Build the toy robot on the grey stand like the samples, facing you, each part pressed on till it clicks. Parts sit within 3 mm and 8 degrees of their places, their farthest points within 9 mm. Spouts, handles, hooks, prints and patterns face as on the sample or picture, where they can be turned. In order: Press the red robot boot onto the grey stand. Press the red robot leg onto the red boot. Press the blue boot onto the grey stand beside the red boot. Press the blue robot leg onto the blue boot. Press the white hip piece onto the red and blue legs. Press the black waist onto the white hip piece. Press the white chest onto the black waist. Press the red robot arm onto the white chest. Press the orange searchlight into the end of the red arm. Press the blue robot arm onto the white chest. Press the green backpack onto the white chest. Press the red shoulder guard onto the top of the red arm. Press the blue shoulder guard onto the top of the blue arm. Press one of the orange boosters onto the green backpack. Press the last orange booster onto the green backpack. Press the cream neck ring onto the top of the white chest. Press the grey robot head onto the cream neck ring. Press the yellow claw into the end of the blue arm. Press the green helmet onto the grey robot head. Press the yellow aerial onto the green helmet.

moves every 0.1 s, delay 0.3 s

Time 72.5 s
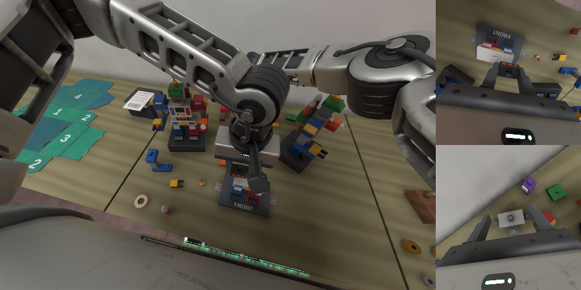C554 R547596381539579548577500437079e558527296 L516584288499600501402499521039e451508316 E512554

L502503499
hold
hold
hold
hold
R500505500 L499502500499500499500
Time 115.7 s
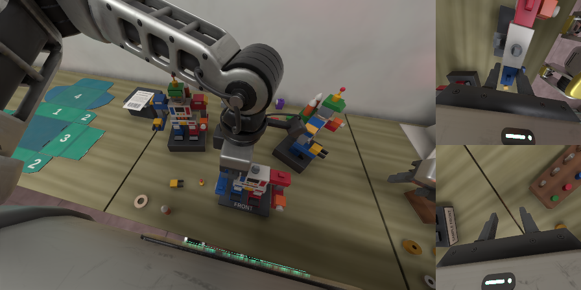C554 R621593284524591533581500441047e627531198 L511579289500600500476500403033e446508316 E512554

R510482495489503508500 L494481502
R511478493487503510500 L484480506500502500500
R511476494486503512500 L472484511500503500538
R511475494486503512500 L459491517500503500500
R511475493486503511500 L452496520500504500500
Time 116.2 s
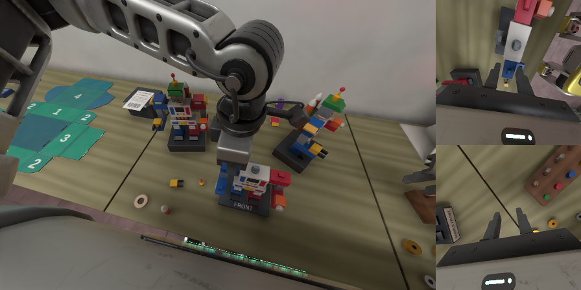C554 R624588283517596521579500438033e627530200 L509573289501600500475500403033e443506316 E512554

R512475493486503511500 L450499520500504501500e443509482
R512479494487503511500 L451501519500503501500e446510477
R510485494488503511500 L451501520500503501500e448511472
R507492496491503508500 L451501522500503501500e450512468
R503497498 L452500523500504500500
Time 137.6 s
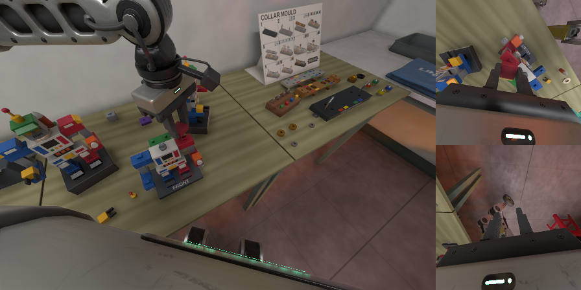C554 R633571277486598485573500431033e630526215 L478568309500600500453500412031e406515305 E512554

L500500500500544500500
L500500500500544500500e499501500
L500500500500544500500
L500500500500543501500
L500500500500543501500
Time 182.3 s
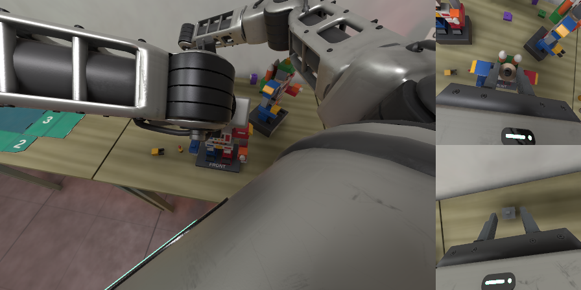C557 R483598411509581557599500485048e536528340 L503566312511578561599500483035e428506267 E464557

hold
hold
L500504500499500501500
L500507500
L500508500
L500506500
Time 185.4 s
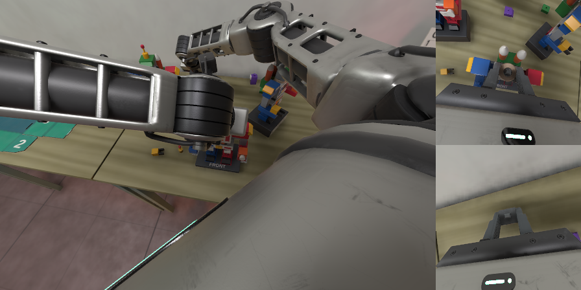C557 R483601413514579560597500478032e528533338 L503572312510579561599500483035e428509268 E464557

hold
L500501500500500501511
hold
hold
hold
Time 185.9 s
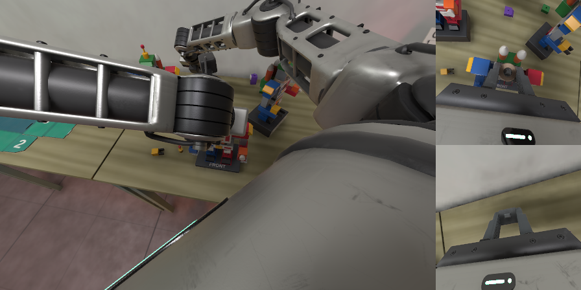C557 R483597413514579560597500478032e530530339 L503572312510579561599500483035e428509268 E464557

R500499500500499500500 L501499500
R499493497500493500500 L500491500499500499500
R499486494500487500500 L498482500499498499491
R500483488500484500500 L489482495498492500500
R501484484500482500500e533483502 L478488490496486500500
R501486482500481500500e533483500 L471495486495482500500
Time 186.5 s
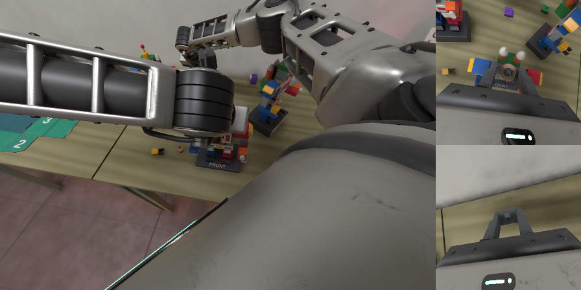C557 R483596412510579561599500485032e532529339 L503569312510579560599500484046e428509268 E464557

R501487481500481500500 L469502484494482500500
R501488480500481500500 L468506484494482500500e488496493
R502489479500481500500 L467508485494482499500
R502489479500481500500 L468510487495482499500
R502489479499481500500 L468513490495482499500
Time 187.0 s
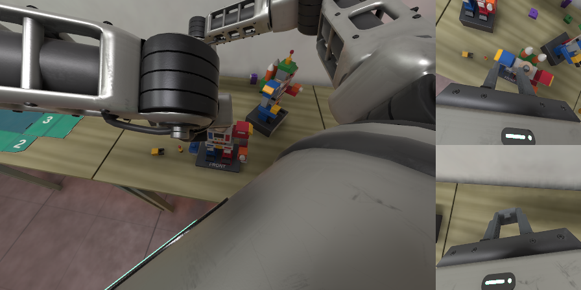C557 R483587403489579561598500519032e549521340 L490566305494584554599500511037e424505265 E464557

R501489479499482500500 L469516494494482498500
R501489478500482500500 L471518498494482498500
R502490478500481500500 L473520503495482498500
R503490478500481500500 L475522506495483497500
R502489478500481500500 L477523510496483497500
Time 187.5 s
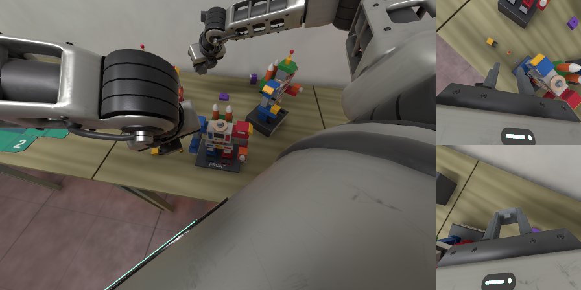C557 R484582392470579554587500549032e565518337 L474572300482589542591500541037e415507261 E464557

R502489477500481500500 L480524512496482497500
R503489478500481500500 L481524513496482496500
R503490478499481500500e517499491 L482523513496483496500
R502490477499481500500e514498492 L481523513497483496500
R503490477500481500500 L482524513498482496500
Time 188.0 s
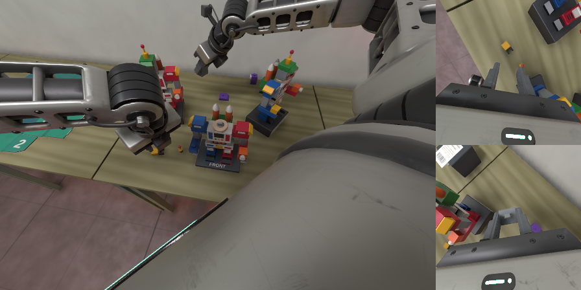C557 R486576379452579539562500578032e577518332 L460585305475594525571500571037e411515260 E464557

R503490476500481500500 L482525513498482495500
R503489476500481500500 L484525512498483495500
R504489477500480499500 L488522509498484496500
R504489477500480500500 L493518505498485496500
R504490477500481500500 L497510502500484497500
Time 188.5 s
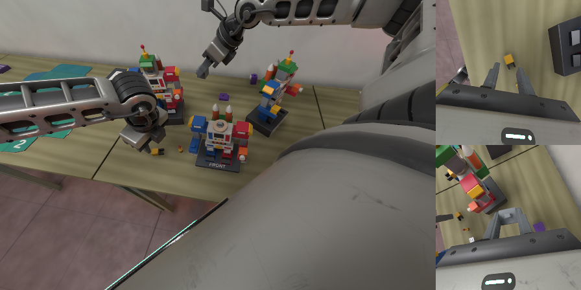C557 R487570366441579519531500595032e585518328 L450598312477597511543500590037e410525260 E464557

R505491476500481500500 L499503500500483499500
R505490476500481500500 L500500499500483500500
R505491476500481500500 L500500499500482500500e505499504
R505491476500481500500 L500500499500482500500
R505491476500481500500 L500500500500484500500
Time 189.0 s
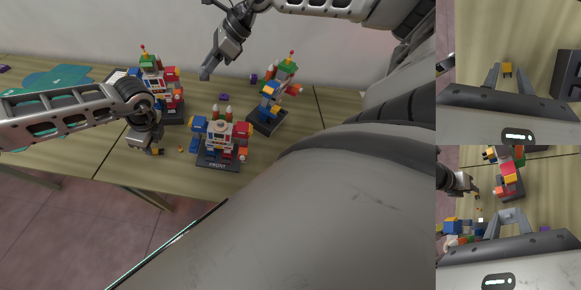C557 R490564353438579497496500600032e589520325 L447605314480598502514500599037e411532261 E464557

R505491476500481500500 L501500500500490500500
R506491476500481500500
R506492476500481500500
R506493475500481499500e496493502
R506493475500481499500
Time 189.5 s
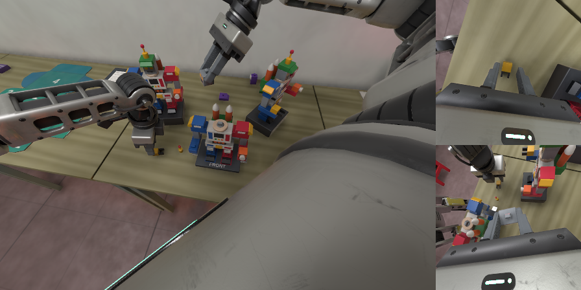C557 R492559340443579476461500592032e590520325 L447604313480598497488500599037e413532262 E464557

R507493476500481500500
R507495476500481500500
R507496475500481500500
R507497475499481500500
R507500475499481500500
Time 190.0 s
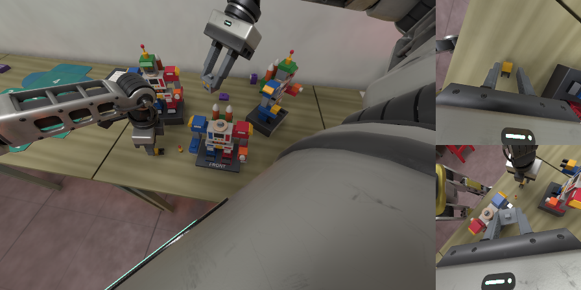C557 R496555328454579460434500575032e589518325 L447605313480598497488500599037e413532262 E464557

R507504476500481500500
R507507478500481500500
R507513482500481500500
R506518487500482499500
R504519493500485499500
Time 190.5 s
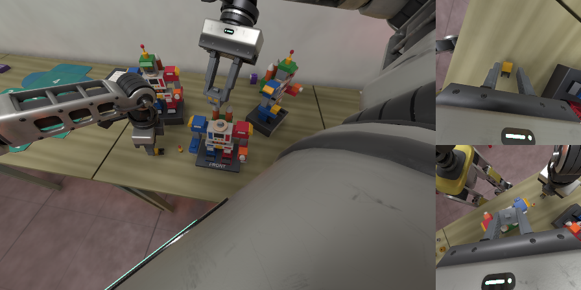C557 R500555314473579445410499544032e585517328 L447605313480598497488500599037e413532262 E464557

R502517497500489500500
R501511499500494500500
Re497497501
R500500500
hold
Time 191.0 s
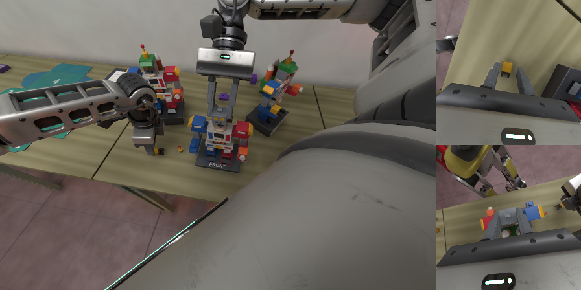C557 R502564309489579439402500517032e580518331 L447605313480598497488500599037e413532262 E464557

L500501500
R500501500 L500504499
R500503500501501501500 L500509499
R500506500 L500511499500499500500
R500508500 L500511500
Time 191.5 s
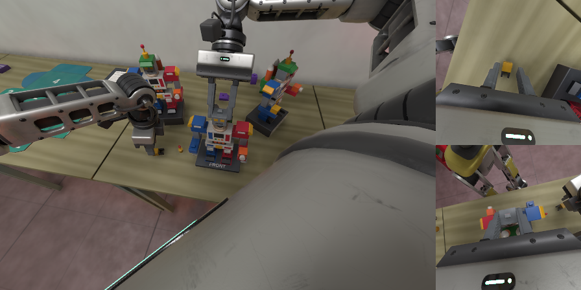C557 R502564309490579439401500517032e579517331 L447605313480598497488500599037e413532262 E464557

R500511500 L500510500
R500513500 L500508500
R500514501 L500504500
R500518501 L500503501500500500463
R500514500
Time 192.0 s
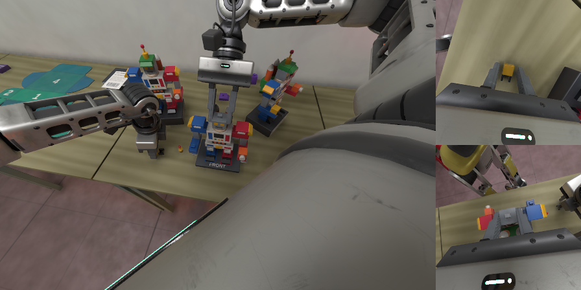C557 R502567309489579440402499518032e580518331 L447610313480598497487500599037e414535262 E464557

R500510500 L499500501
R500505499 L499494501500500500500
R500500499 L499485501
R500498499 L500474501
R499497500 L501471500
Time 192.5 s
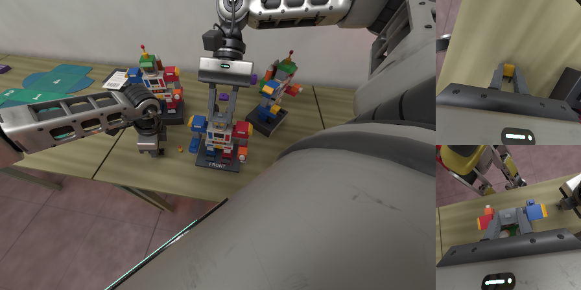C557 R502568309489579439402500518032e580519332 L447611313480598497487500599021e414535262 E464557

R499496500 L500480500
hold
hold
hold
hold
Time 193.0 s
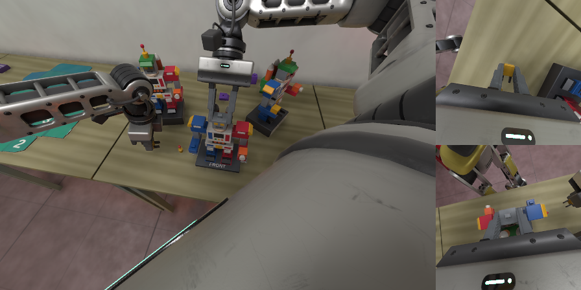C557 R502567308489579440402500518032e580519331 L447600313480598497487500599021e412529261 E464557

hold
R500496500499500501510
R500496500499500501508
R501498501500500500500
hold
R500497500 L502500499500503499500
R500488499 L505498498501508495500
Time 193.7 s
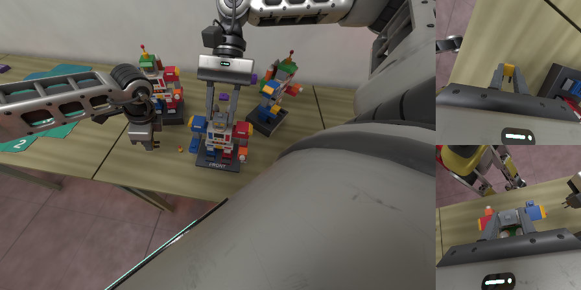C557 R502566309488579440402499518040e580519331 L447600313480598497487500599021e412530262 E464557

R501483504502500499500 L506496497501513492500
R503484515504501499500 L507496495500515491500
R506490530506502499512e501493498 L508497495499516490500
R509499544508502498500e501495499 L509497495498517490500
R511506552508502498500e500498500 L506497497498522492500
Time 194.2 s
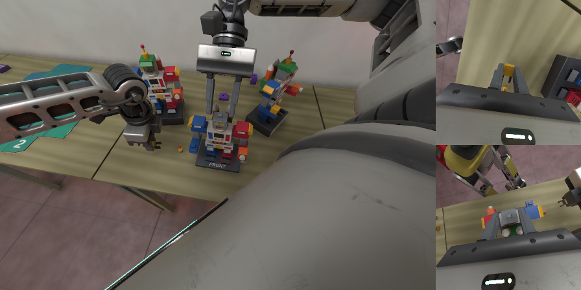C557 R503561310489580441402500518040e580517331 L449599312487599500501500600021e410530260 E464557

R511510554508502498500 L503499499499531496500
R513512554508502498500 L500500499500537499500
R515514553509502498500 L500500500500539500500
R517516551509502498500 L500500500500539501500
R520519549509502497500 L500500500500539501500
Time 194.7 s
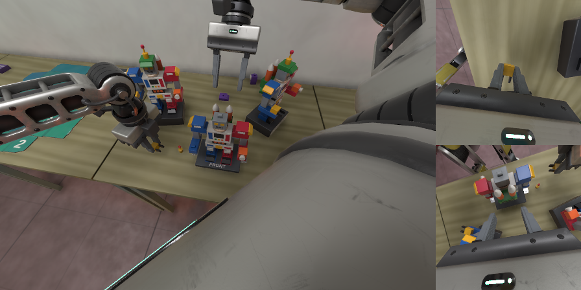C557 R508562335489588453402500522052e580516331 L452598310500600500545500590021e406531256 E464557

R523522546509502497500 L503497497501535501500
R526524544508502498500e500503500 L510493492503527501500
R530526541508502498500e502503499 L520486486505521502500
R532528537509502498500 L529480482506518502500
R535530534509502497500 L537476483506518501500
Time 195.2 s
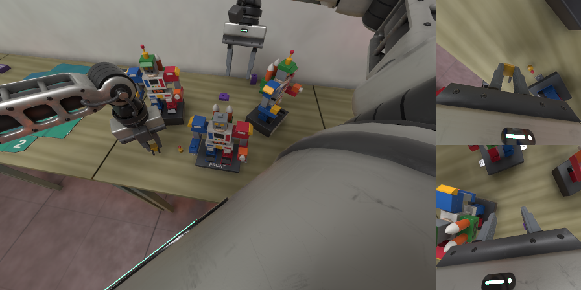C557 R518572361491594467403500526052e578518332 L453597309499600501591500541021e405530256 E464557

R536530532509502497500 L541475490506518501500
R536530531508502497500 L543476498506518501500
R536531530508502497500 L543479504505518500500
R534531529508502498500 L534488506505517500500
R533530528509502498500 L522500505504513499500
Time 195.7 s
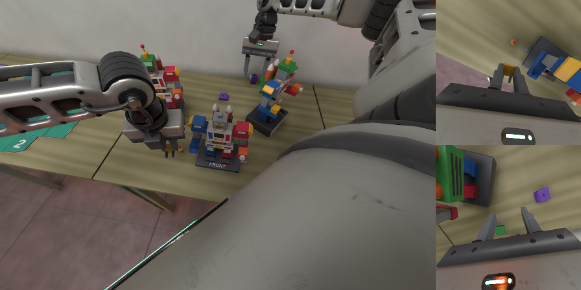C557 R537587380494598482404500529052e580521332 L471585302499599513600500507021e408523259 E464557

R526527523508502497500 L511505502503508499500
R517522515507502497500 L504504501
R508514508506502498500
L499500500500500500500
R500501500
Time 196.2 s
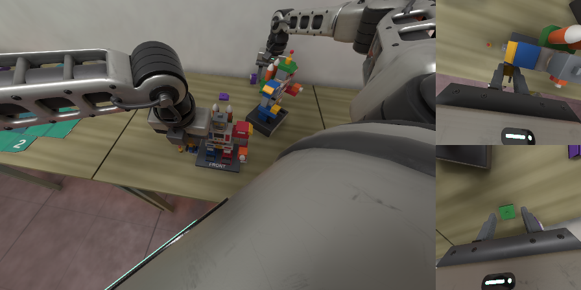C557 R553603394499600496406500533052e579527332 L484582304503598520599500484021e417522264 E464557

hold
L500500500
R500502500 L500501500500501500500
R500506500 L500503499
R500510500500499500500 L500506499
R500512500 L500508500
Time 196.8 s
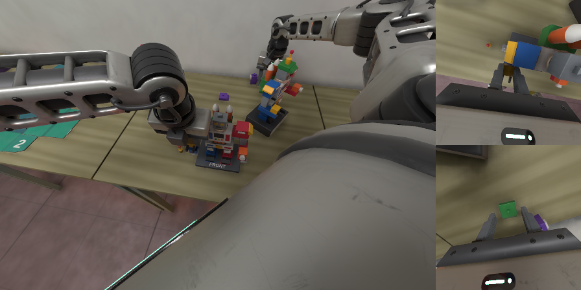C557 R554605396500600500406500534052e580528332 L484582304503598520599500483021e416522264 E464557

R500511500 L500510500
R500509500 L500513500
R500506500 L501514500
R500504500 L501518500
R500503501500500500460
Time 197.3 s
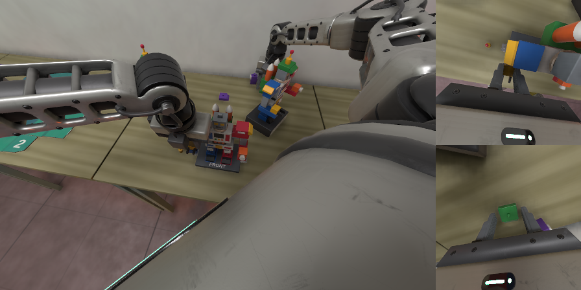C557 R555610396500600500406500533052e578530332 L484586304504598521598500483021e416523264 E464557

R500502501500500500460e499496501 L501511499
R500497501499500500460e499495501 L501506499497501501500
R500489501 L501501500
R500480500 L501498500e502496501
R500471500 L501498500e500496500
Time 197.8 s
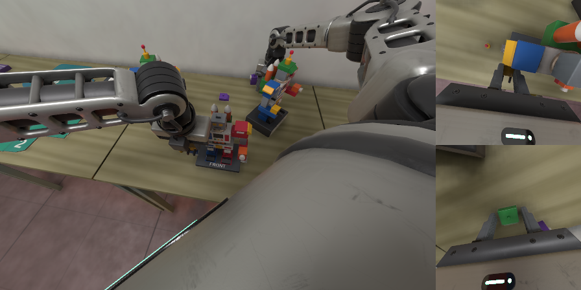C557 R555612396500600501406500533052e578530333 L484587304504597522599500483021e416524265 E464557

R500475500500500500478 L501498499e498497499
R500488500 L501498499
R500498500
hold
hold
